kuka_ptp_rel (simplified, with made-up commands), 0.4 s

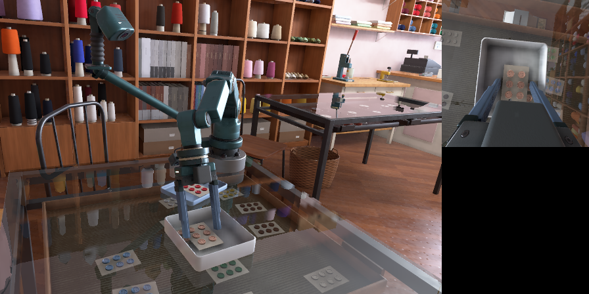R joints 36 57 55 17 52 -49, 373 -253 28, 36 3 -93, 8 -100 0, 64. Camera 936 -536 426, -83 46 -32, 46 88 8

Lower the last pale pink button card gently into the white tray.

PTP_REL {A1 -0.06, A2 -4.71, A3 -8.70, A4 -2.23, A5 12.85, A6 4.36}
